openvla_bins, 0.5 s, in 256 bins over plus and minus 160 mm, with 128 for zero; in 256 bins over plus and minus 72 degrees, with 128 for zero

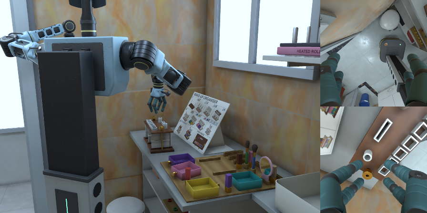R -18 19 1653, -5 96 28, -67 18 -72, 35, tips 19 -26 131, 19 26 131, -19 26 131, -19 -26 131. L -496 -221 1578, 1 98 21, 93 7 -35, 112, tips 19 66 131, 19 -66 131, -19 -66 131, -19 66 131. Base. Camera 568, -1 -98 -21

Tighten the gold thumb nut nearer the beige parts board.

137 136 92 127 43 109 81 128 128 128 128 128 128 128 128 128 128 128 128 128 128 128 128 128 128 255 128 128 128 128 128 128 128 128 128 128 128 128 128 128 128
